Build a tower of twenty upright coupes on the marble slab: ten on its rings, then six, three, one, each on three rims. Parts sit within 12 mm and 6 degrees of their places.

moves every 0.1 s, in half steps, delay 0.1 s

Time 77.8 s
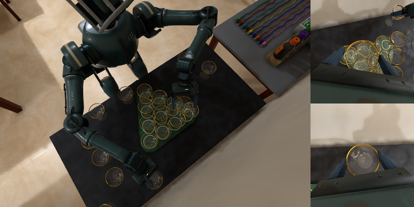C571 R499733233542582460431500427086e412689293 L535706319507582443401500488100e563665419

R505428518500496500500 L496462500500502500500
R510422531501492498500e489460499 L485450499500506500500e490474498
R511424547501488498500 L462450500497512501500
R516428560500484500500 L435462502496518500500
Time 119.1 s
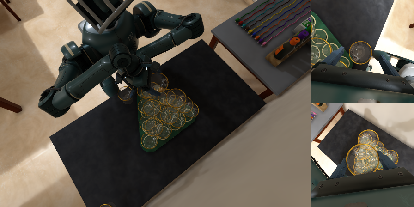C571 R503662330558582497494500400087e409649303 L457722349471591469427500569104e539649391

R500510500
hold
R498500499
hold
hold
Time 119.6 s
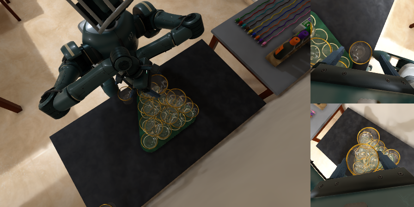C571 R503664329557582496494500400087e409650302 L457722349471591469427500569104e539649391

R500510500
R497520501
R497534501e489508495
R497542501
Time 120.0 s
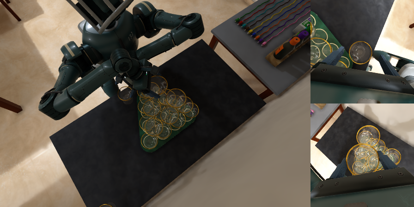C571 R502669329557582496494500400087e408651302 L457722349471591469427500569104e539649391

R498544499
R498540499 L500502500
R499532502 L498510499
R499524502 L496524498e492502489
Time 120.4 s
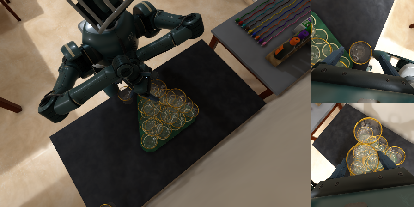C571 R502677329557582496494500400087e406654300 L456723348471591469427500569104e539649391

R500516500 L495540496e490508484
R498508499 L495550496
R500504500 L495550496
R500502500500500500512 L497542496
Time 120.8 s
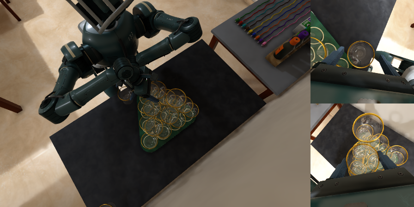C571 R502679329558582496494500400087e406656300 L456732347471591469427500569104e537652387

L498530499
L500518500
L500508500
hold
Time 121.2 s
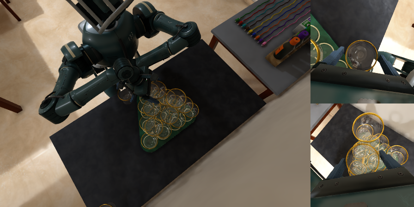C571 R502679329558582496494500400099e406656299 L456737347471591469427500569104e536655385

hold
L500500500499500502478
R500498500
L502500501500500500500
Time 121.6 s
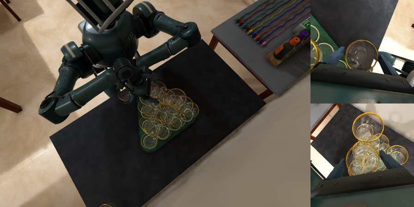C571 R502679329557582496494500400099e406656299 L456737347470590469427500569093e537655385

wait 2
L500500500
R500498500
R500486500
R501470498
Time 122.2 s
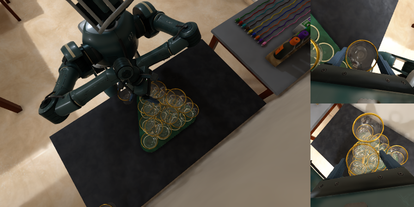C571 R502679329557582496494500400099e406655300 L456737347471590469427500569087e537655385

R497450492500502500500
R491440482500504500500 L500498500
R482450463500510500500 L500488500
R473468441501514498505 L500476500
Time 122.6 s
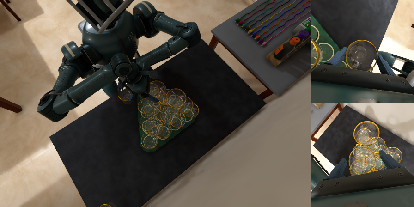C571 R501668327558582495492500400099e405652301 L456737347471591469427500569087e537655385

R462492416499518497500 L500456500
R455510403499522497500 L501440498e504468524
R452524400499524497500 L501426498
R452530400498524495500 L501420498
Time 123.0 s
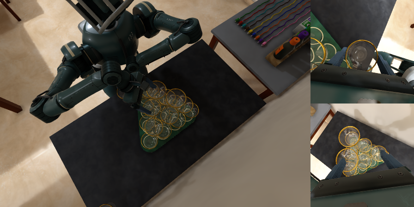C571 R493667309558581487478500402104e394656299 L456727347471591469427500569087e538649390

R454540401497522496500e440534496 L504418497
R453544403499522497500 L505420494500498500500
R454546405499522497500 L509422491
R456548406497522496500 L512422488498496499500
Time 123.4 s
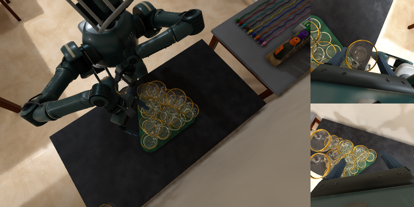C571 R484675288557579477462500407104e382664298 L457710347471591469427500568087e540645396

R456548406497522496500 L517422484498494499500
R453548407497522496500 L519422483500494500500
R454550405497522496500 L521424479500494500500
R454550405496522498500 L522424477500492500500
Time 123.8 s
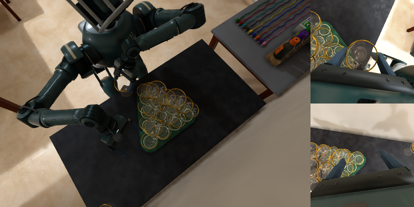C571 R473687266554577466447500415104e374672299 L461691343472591468424500565087e540642400

R454548405498522499500e478518505 L524426478500492500500
R454546405497522496500 L524426478500492500500
R454548405497522496500 L524424478498492499500
R454550405496522498500 L522424477500492500500
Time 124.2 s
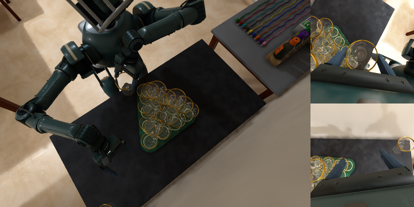C571 R465696248550575458435500424104e370676299 L465678339474591467421500561087e539638402

R455548408496522498500 L521426479500492500500e482478509
R455548408496522498500 L524426478500492500500e481478508
R453548407496522498500 L524424478498492499500e480478506
R454548405496522498500 L524426478500492500500
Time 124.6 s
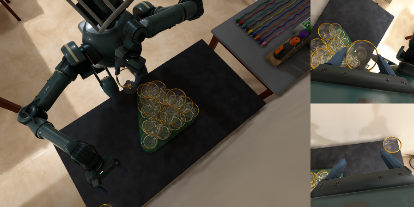C571 R454707226543574448423500436104e371680299 L470660334476591465417500556087e535634403

R456548406496522498500 L525430476500492500500
R455546408496522498500 L529438472500490500500
R459542414496520498500 L537452464498488499500
R463538423496518498500 L546466458498486499500
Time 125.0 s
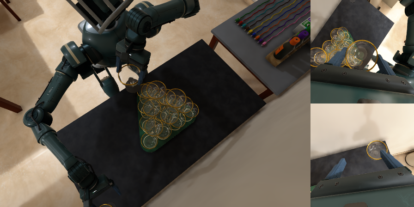C571 R446716209536572441415500448104e377683296 L475648330478591464414500552087e530631402

R475526446496512498500 L554480450500482500500
R485516466498508499500 L559490446500480500500
R492506483498504499500 L560494444500480500500
R497504492 L561496445498480499500
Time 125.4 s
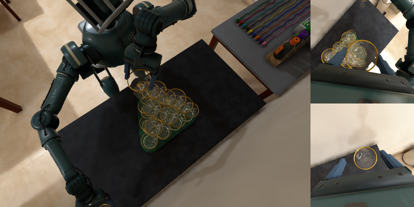C571 R441721198532571437411500455104e382685295 L486644319483591462408500540087e526632397

L560498444498480499500
L556502447500482500500
L547514456500486500500
L536530466498488499500
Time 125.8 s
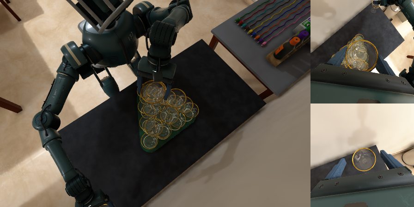C571 R441722198532571437411500455104e382685295 L499644308488591460404499528087e523635391

L522550482
L511564492500496500500
L503568499
L497564501e532514511
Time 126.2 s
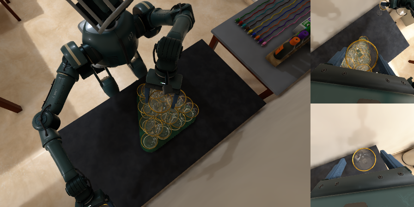C571 R441722198532571437411500455104e382685295 L503655304490590458403500523087e530639392

L497546501
L499528502
L500512500
L500506500
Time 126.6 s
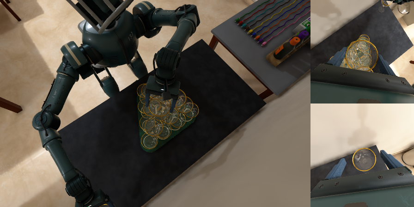C571 R441722198532571437411500455104e382685295 L503664304490590459403500523087e533640393

L500502500
hold
hold
hold
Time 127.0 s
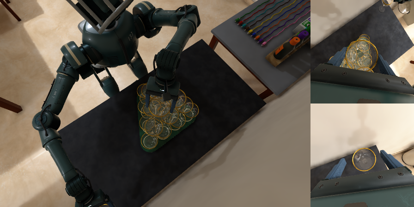C571 R441722198532571437411500455104e382685295 L503665304490591459403500523087e533641393

R503510495 L499508502
R506522487 L497520501
R509538486500502500500 L498534499
R509546486 L500542500502500501500
R505548489 L499544502
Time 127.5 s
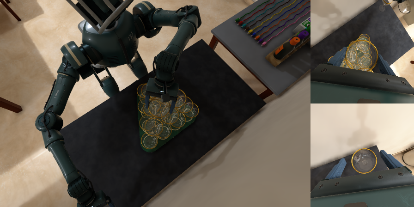C571 R442727195531571437410500456104e386688294 L502670304490591459403500523087e536643394

R505540494 L499540502
R501528498 L499532502
R500516500500500500478 L500522500
R500506500 L500514500
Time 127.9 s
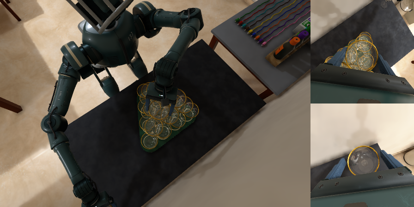C571 R443735194531571437410500456104e388691294 L502678305490591459403500523087e538645394

L500508500
L499504502
L499502502500502500512
hold
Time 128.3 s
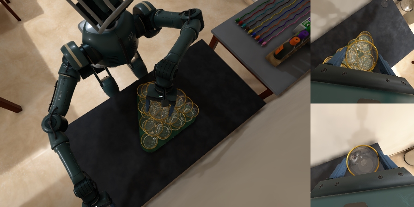C571 R443735194531571437410500456087e388691294 L502679305490591459403500523088e539646394

hold
R500498500
R500496500
R500484500
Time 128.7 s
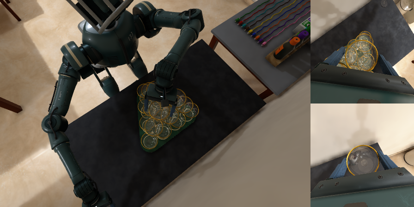C571 R443735194531571437410500456087e388691294 L502679305490591459403500524099e539646394

R502468501 L500496500
R504446506498498499500e489472499 L500484500
R508428515500496500500 L501472503
R516420532500494500500 L512462512497498501500
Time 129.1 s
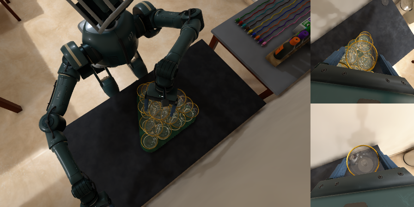C571 R444725195532571437411500455087e386686294 L502676305490591459403500524099e538644394

R528420549500490500500 L526456524497496501500
R537424562500488500500 L547462540496492500500
R542428571501486498500 L560476555493490501505
R544432576500484500500 L573490565492490503500
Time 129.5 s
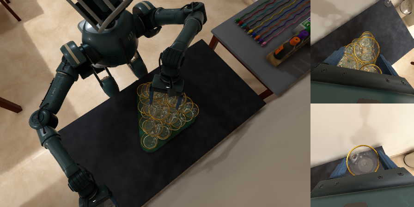C571 R450709208537571440415500448087e380680296 L511669312491589455402500519104e544642403

R546432577500484500500 L579496571492490503500e555510590
R546434575500484500500e487472509 L581500572493490501500
R546434577501484498500 L580500573493488501500
R546432577501484498500 L580500573493488501500
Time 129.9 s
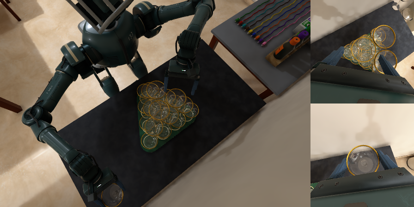C571 R461694226545571445422500437087e376675297 L530669329494586449400499510104e555646422

R546432577500484500500 L582502574493488501500
R546432577500484500500 L582504574492490498500
R546432577500484500500 L580504573492490498500
R546432577500484500500 L580504573494488499500
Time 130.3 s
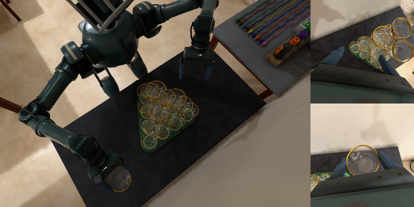C571 R469681240550570450429500429087e378670298 L545669343498583444400500503104e562654441

R544432576500484500500 L580506573493488501500e509540584
R546432577500484500500 L583506572491488500500e504540581
R544430576500484500500 L581506572492488498500
R544432576500484500500 L575504566494490499500
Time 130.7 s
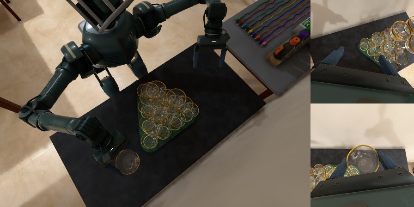C571 R479665259556571457439499421087e383663298 L563671360504579438400500494104e563663458

R544432576503484499500e534458507 L567504560494490499500
R545432574501484498500e535456510 L548504543
R544432576500484500500 L529502527498496499500
R545436579500484500500 L514500513
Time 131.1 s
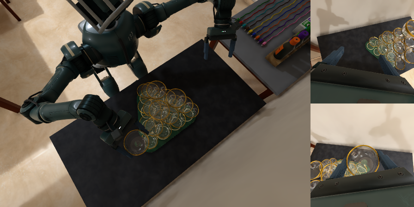C571 R487653273560571463448500415087e391655300 L572671368506577436401500490104e562669467

R547436579500484500500 L508500506
R547444582500484500500
R548450585500482500500
R551456588499482497500
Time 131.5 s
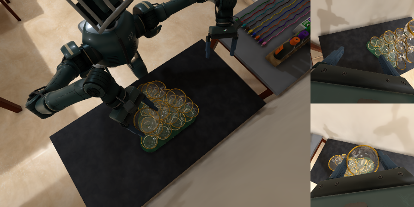C571 R497641291564571471458500409087e401647304 L573671369506577436401500490104e562669467

R552460591499482497500
R550466590500482500500
R549470587500482500500
R542484571500486500500
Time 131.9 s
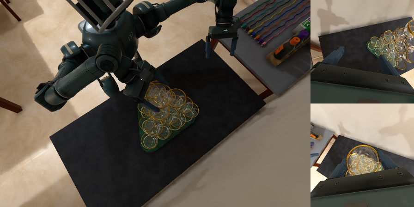C571 R508634311568571480472500404087e411641309 L573671369506577436401500490104e562669467

R530500554501488498500
R516512532
R507516514500496500500e498500499
R503512504
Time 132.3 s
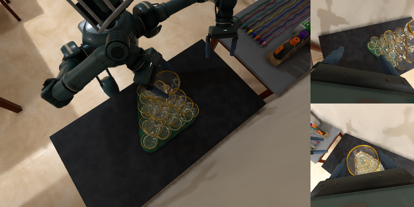C571 R511636317569571483476500403087e414640310 L573671369506577436401500490104e562669467

R502506501
hold
hold
hold
R497508501
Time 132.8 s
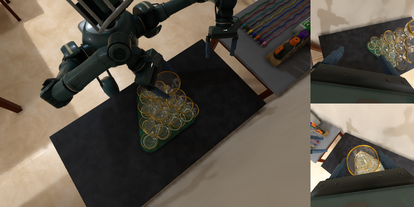C571 R512636318569571483477500403087e414640310 L573671369506577436401500490104e562669467

R496520503
R497536501
R497544501
R497546501
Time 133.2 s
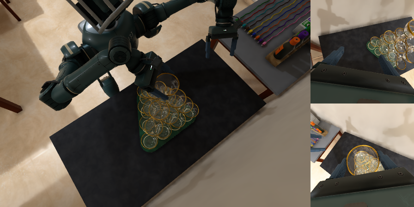C571 R511643318569571483476500403087e412643307 L573671369506577436401500490104e562669467

R497540501
R500532500
R499522502
R499516502
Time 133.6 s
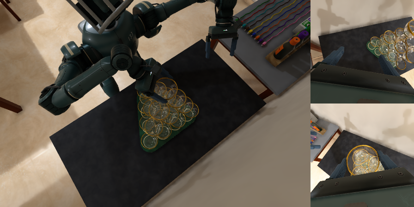C571 R511650318569571483476500403087e410646305 L573671369506577436401500490104e562669467

R498510499
hold
R500502500500500500512
hold
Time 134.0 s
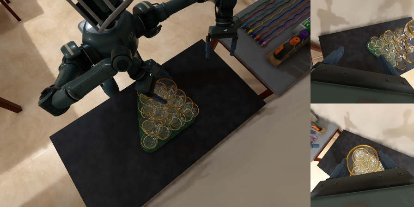C571 R511651318569570483476500403088e410647304 L573671369506577436401500490104e562669467

hold
hold
R500498500
hold
R500496500
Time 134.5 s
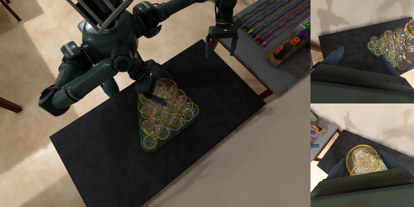C571 R511651318569571483476500403099e410647304 L573671369506577436401500490104e562669467

R500486500
R498472499
R492456498
R481448498501500498500
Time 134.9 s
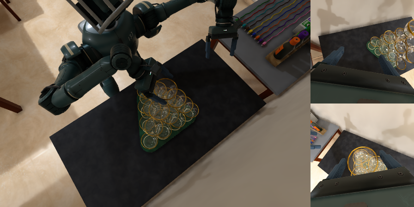C571 R510646318569571483476500403099e411645306 L573671369506577436401500490104e562669467

R457456497500498496500
R436472494499496493505
R416490491499496493500
R405502490497496492500
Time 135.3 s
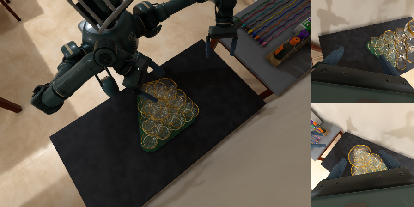C571 R498640316572567484479500402104e400646304 L573671369506577436401500490104e562669467

R400508491497496492500
R400510491500496491500e401542495
R400510491500494491500e403544503
R400510491499494493500e405548508
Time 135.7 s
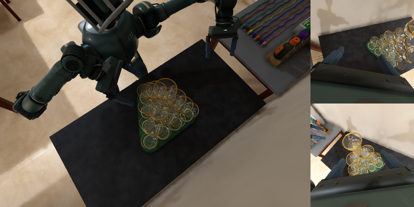C571 R477641314577562486482500402104e379655303 L573671369506577436401500490104e562669467

R407510491499496493500
R419508493499496493500
R440506496
R464504496
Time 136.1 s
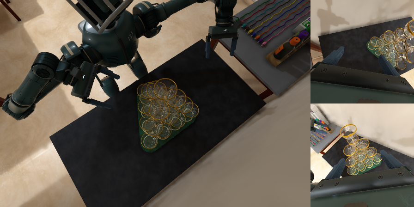C571 R460643313581558487484500401104e364664306 L573671369506577436401500490104e562669467

R483502499500500500500
R492500498
hold
hold
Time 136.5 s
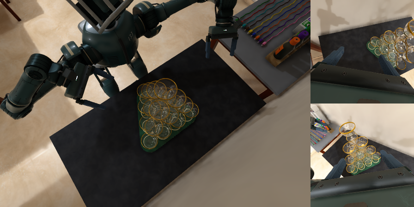C571 R457643312581558487484500401104e362665306 L573671369506577436401500490104e562669467

hold
hold
hold
hold
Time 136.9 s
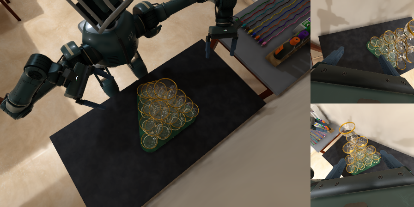C571 R457643312581558487484500401104e362665306 L573671369506577436401500490104e562669467

hold
hold
hold
hold
